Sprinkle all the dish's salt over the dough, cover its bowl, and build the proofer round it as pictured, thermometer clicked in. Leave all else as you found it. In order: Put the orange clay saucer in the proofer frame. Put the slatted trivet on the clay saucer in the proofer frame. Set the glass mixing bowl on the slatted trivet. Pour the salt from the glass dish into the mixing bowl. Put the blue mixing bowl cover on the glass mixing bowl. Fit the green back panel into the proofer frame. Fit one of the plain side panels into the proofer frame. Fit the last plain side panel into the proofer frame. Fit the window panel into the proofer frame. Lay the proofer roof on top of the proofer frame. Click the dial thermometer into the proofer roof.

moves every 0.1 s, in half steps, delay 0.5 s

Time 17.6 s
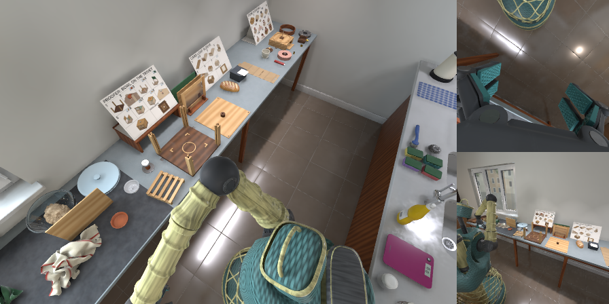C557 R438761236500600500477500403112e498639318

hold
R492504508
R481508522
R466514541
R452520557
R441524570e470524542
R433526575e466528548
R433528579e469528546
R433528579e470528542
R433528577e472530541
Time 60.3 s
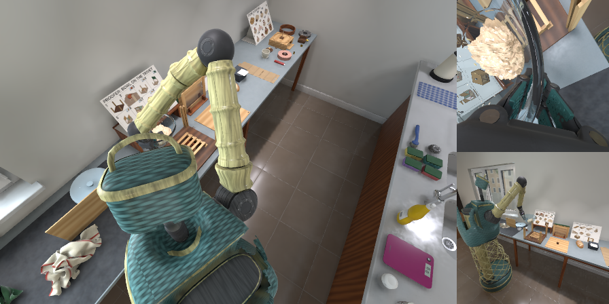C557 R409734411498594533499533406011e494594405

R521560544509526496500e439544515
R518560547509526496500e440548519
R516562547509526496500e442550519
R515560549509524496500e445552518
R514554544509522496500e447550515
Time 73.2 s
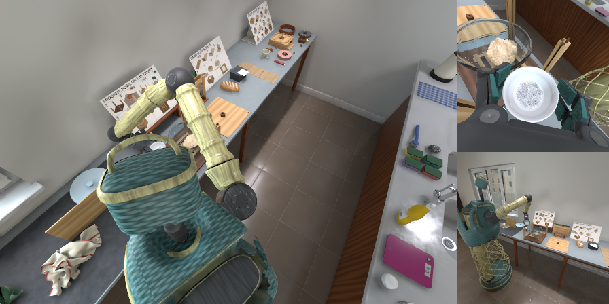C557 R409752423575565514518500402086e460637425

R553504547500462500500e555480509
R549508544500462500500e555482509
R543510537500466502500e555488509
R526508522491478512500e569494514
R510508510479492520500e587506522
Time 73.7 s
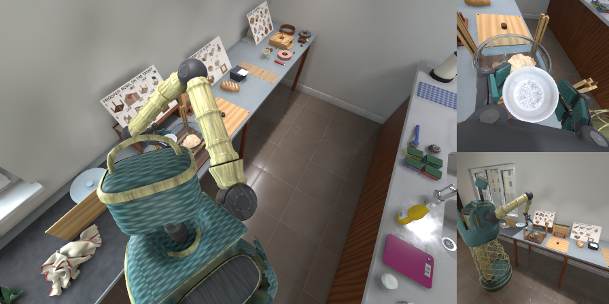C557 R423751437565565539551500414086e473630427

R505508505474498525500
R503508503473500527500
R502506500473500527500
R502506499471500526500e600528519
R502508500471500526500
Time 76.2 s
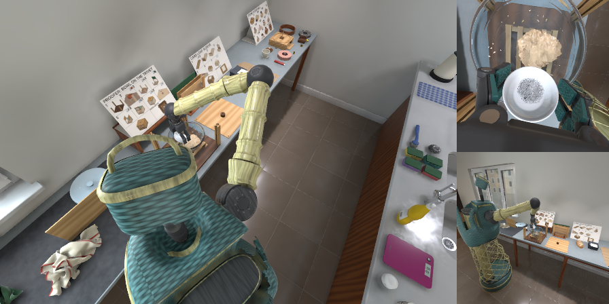C557 R435759447502600502573500431086e543649438

R507504506486502515500
R505500505490502510500
R503500503492500508500
R501498502492500508500
R502500500492500508500
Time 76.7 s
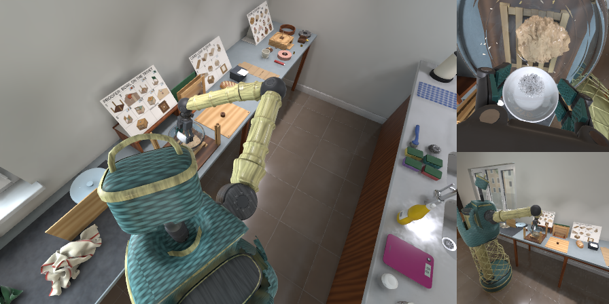C557 R437763450480596479573500431086e558662437

R503500503492500508500
R503500503492500508500
R503498503492500508500
R503498503492500506500
R503498503492500506500e513520497
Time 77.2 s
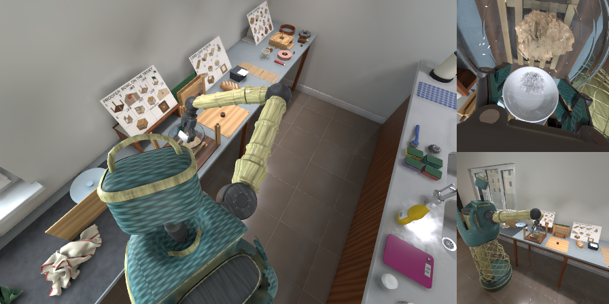C557 R439763451471591470572500431086e563667436

R503498503492500506500
R503498503492500508500
R501498502492500508500
R501498502492500506500
R503498503492500506500
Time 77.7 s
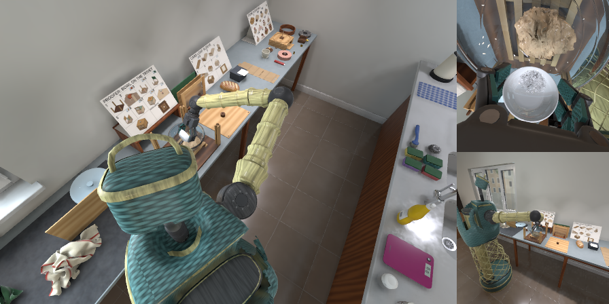C557 R440763452465586463572500431086e567671435

R503498503492500506500
R503498503494500507500
R504498501494500507500
R504498501492500508500
R501498502492500508500
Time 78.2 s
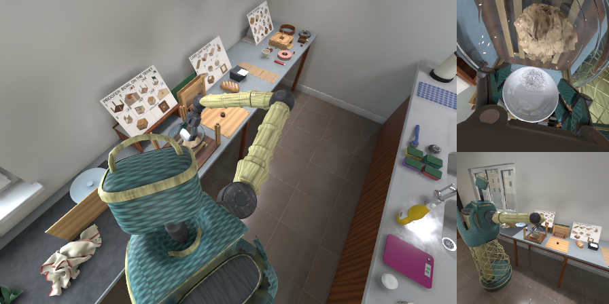C557 R441763453459581457573500431086e569675435

R501498502492500506500
R503498503492500506500
R503498503492500506500
R503494503492500508500
R505490505489500512500
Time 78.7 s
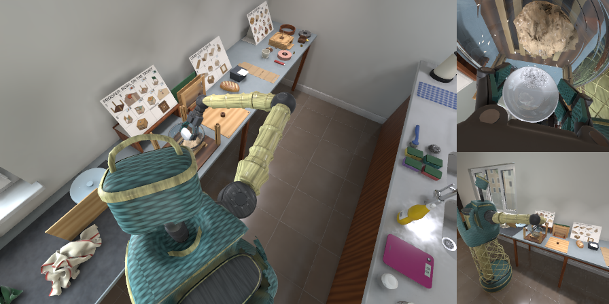C557 R442763454454575452573500431086e571678434

R507488506487500513500
R507490506487500513500
R503492503490500508500
R500496500495500503500
hold
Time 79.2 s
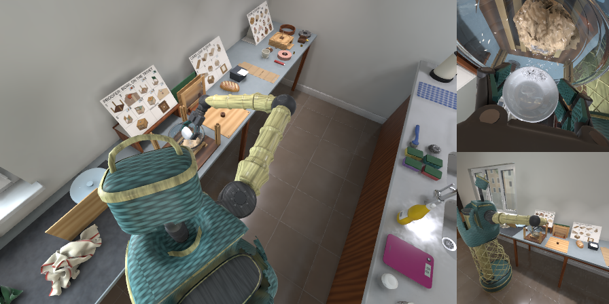C557 R443762455449567446573500431086e572681434

hold
hold
hold
hold
R499498498
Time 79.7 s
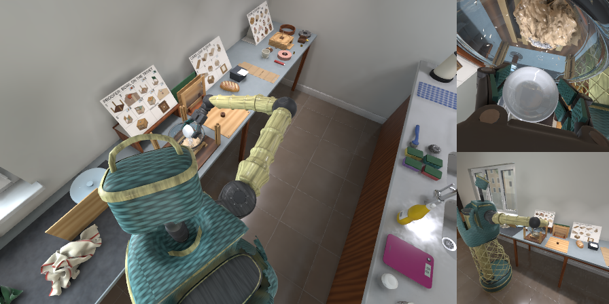C557 R444760457444559441573500431086e573683433

hold
R499498498
hold
hold
hold
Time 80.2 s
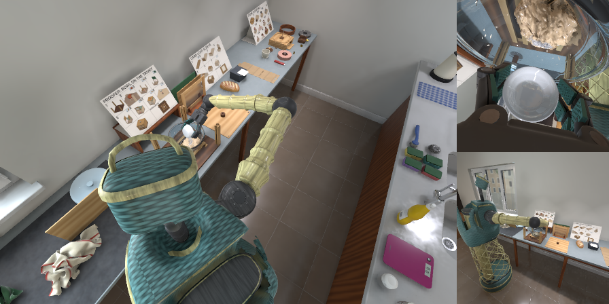C557 R444760457444559441573500431086e573683433

hold
hold
hold
hold
hold
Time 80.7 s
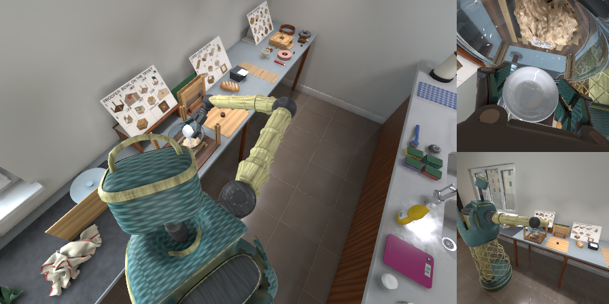C557 R444760456444559441573500431086e573683433

hold
hold
hold
hold
hold
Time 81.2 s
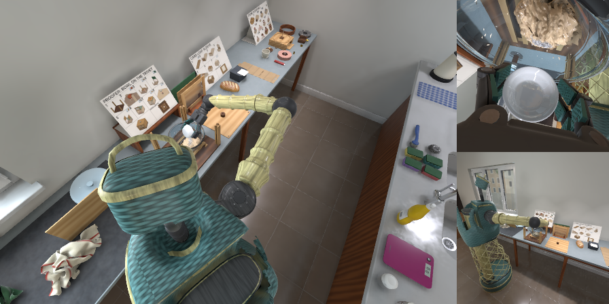C557 R444760456444559441573500431086e573683433

hold
hold
hold
hold
hold
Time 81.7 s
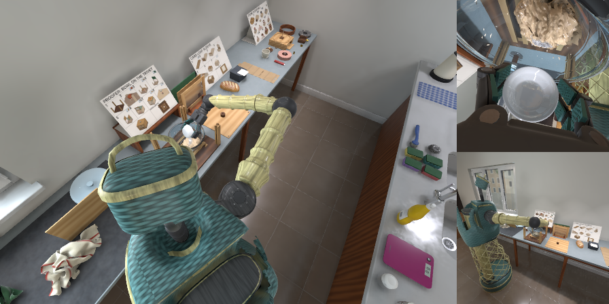C557 R444760456444559441573500431086e573683433

hold
hold
R497498495505500495500
R494496492513500489500
R489494487519500482500
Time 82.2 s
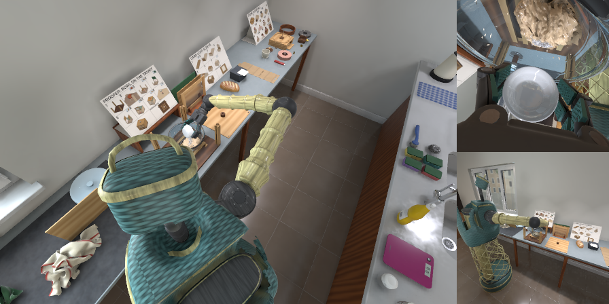C557 R444760456444559441573500431086e573683433

R485492484524500477500
R485490484526500475500
R485490484529500474500e483460504
R485490484529500474500
R485490484527500473500
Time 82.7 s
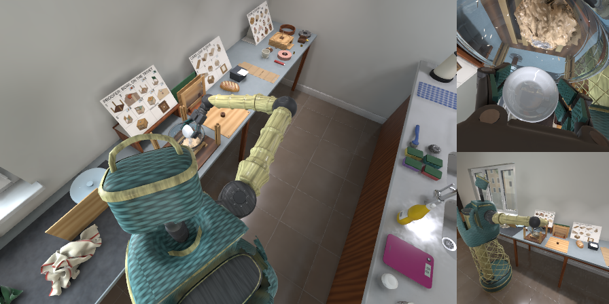C557 R443760456448565445572500431086e573680433

R487492487527500473500
R490490490527500473500
R492490490527498473500
R492492492529498472500
R490492491529500472500e439444506
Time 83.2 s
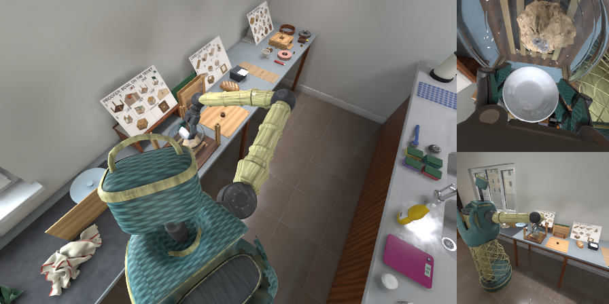C557 R439758452465587464572500431086e566668435

R490490490527502473500
R488490489527502473500
R483490484524506475500
R467490472517518479500
R454490459512528484500e407464503
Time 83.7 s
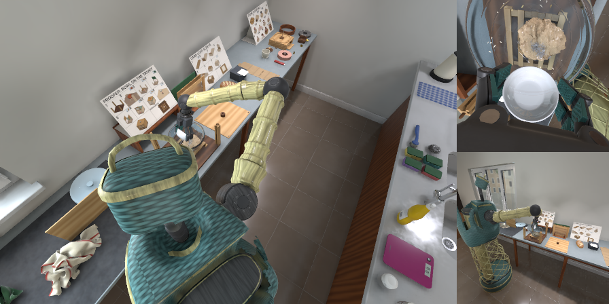C557 R437756449488599488573501431086e553653437

R449490453509532486500
R449494453507534487500
R449496455507534487500
R451500456507532487500e403482492
R447504453505530489500e403492492
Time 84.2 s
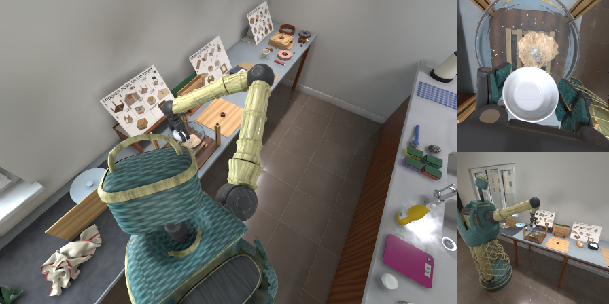C557 R432754444510599508565500424086e530640437

R446512451503528488500e400498489
R449518455503530486500e402504490
R454522461503532486500e410514489
R454524461501534486500e411518488
R453530456501534486500e409526487
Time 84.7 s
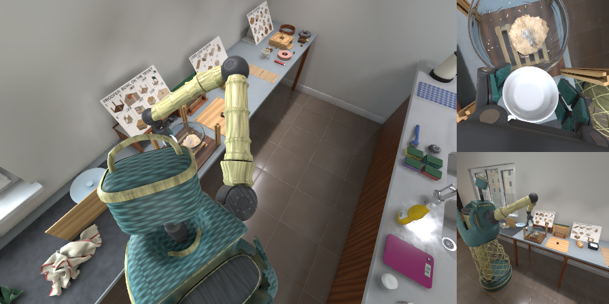C557 R418753432525596511539500408086e503633435

R447532453501534486500e409530485
R446534451499534485500e411536484
R447532453497534485500e421540486
R451530456495534487500e431544488
R453532454495534487500e437550489
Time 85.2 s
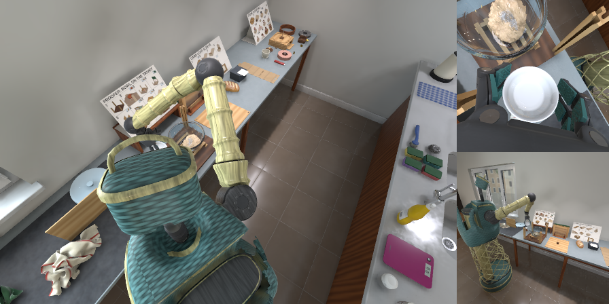C557 R405759420540592503510499400086e477637432

R451532454495534487500e441550488
R447532453495534487500e443556489
R447532453495534487500
R451534454493534486500
R453534456493534486500
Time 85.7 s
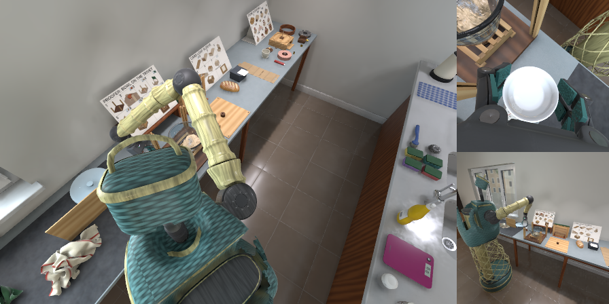C557 R391768408551585487477498403086e456648428

R449540453493534488500e458564488
R446546451492534490500e463574491
R446552451490534490500
R449554453490534490500
R459554464492528492500
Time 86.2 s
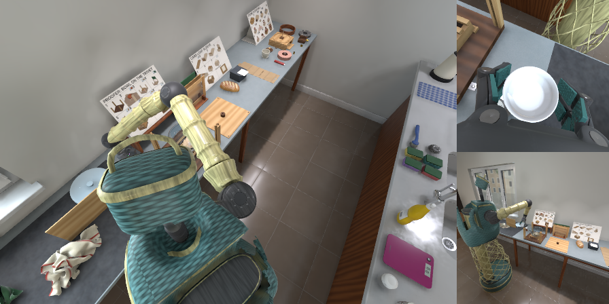C557 R377777395555576465448499415086e441663424

R471552475493520496500
R485550486496512499500
R494548492e495540497
R499536498e497530497
R500524500e497518497
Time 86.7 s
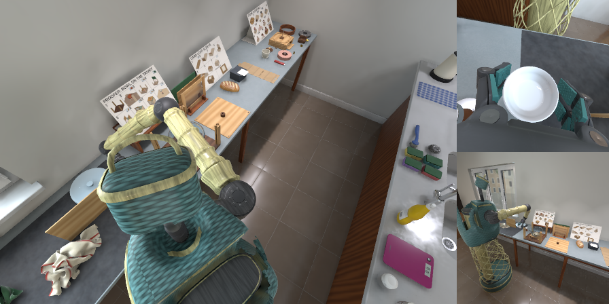C557 R363790382549566443424500435086e432682420

R500512500e500506502
R502506499
hold
hold
R500500500500500500514
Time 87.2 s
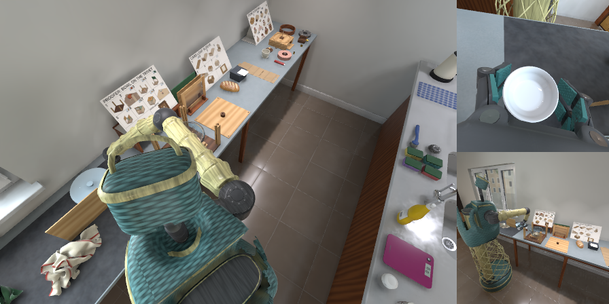C557 R360801380546564438420500440086e430692419

hold
hold
hold
hold
hold
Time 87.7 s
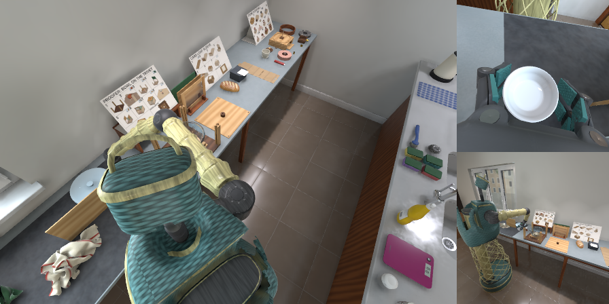C557 R360802380545564438420500440086e430693419

R500478500
R500456500
R498438500
R496432501502500500493e513450507
R484426509511500507500e515434506
R472424516519500515487
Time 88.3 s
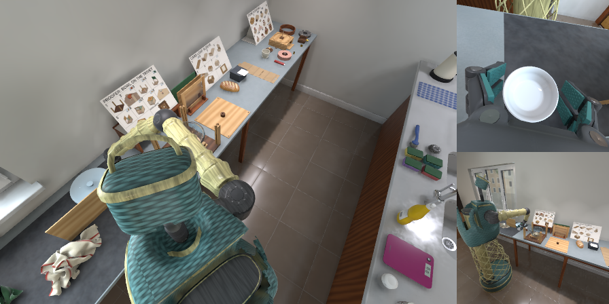C557 R360802380546564438420500440100e430691419

R463422520525500518500
R460422522527500518493
R458420523526500520500e508410483
R457420525526500520496e510414482
R459420525528500521500e510412476
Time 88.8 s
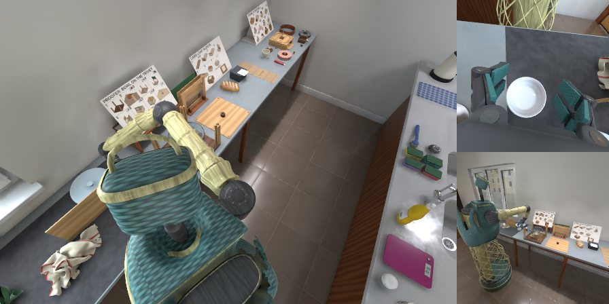C557 R357785381543569442420500441090e433675420

R460422522528500519496e509416471
R461426520527500518500
R465432519523500518500
R474446516517500514500
R481464512512500509500
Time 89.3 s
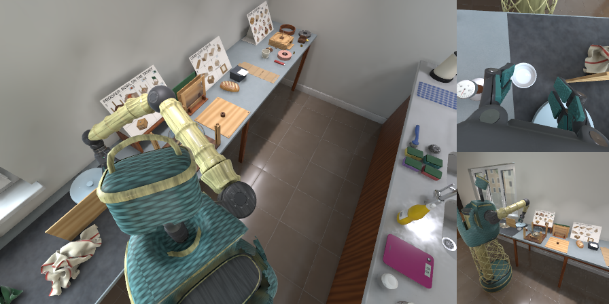C557 R347764388528588461420500441074e435650415

R490482506507500504500
R496494501501500502497
R500500500500500500497
hold
hold
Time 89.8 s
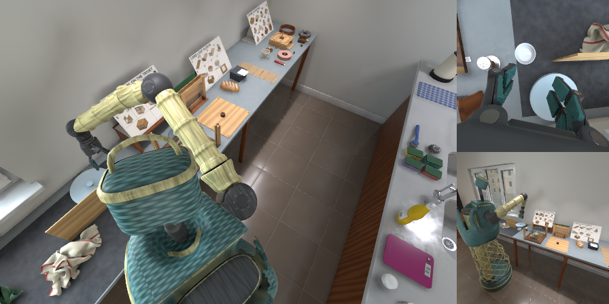C557 R338746392514597481420500441070e436634408

hold
B500500505
B500500519
R497500497 B500500536
B500500546
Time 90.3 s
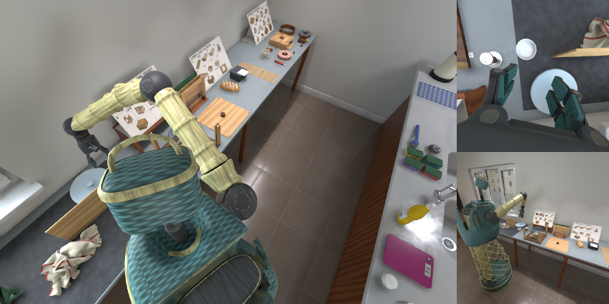C557 R337745393513598483420500441067e436633408

B500500545
R500500498 B500500532
B500500515
R505498505
hold
